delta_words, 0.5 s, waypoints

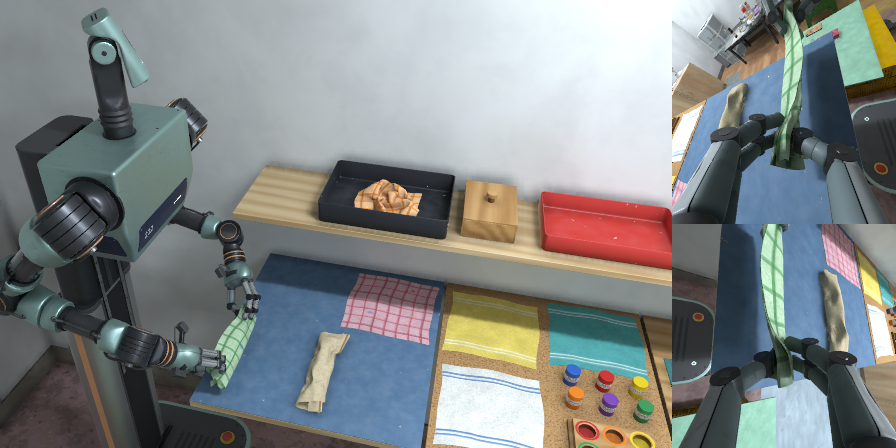R -264 1113 1002, 61 70 39, 79 -58 -19, 0, tips 0 -7 143, 12 8 145, -12 10 145. L -220 1115 1185, 24 57 -79, -79 58 19, 0, tips 0 5 143, 12 -8 145, -12 -9 144. Base. Camera 1975, 1 56 83, 100 -2 0

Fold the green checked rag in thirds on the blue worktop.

R left 6 down 27 away 2 tipnear 1 tipright 6t500502499i500498499m500499500 L left 6 down 27 away 2 tipnear 1 tipright 6 open 1t500491496i500509496m500506497 B500500500
